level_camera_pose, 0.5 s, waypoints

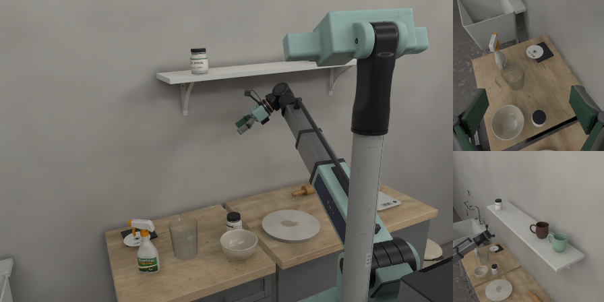R 27 383 1367, -82 58 -5, -4 2 100, 96. Camera 890, -2 33 94, 100 5 0
R507596592418558495496502600096

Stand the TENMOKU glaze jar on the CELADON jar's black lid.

R505647601424553463457501590096
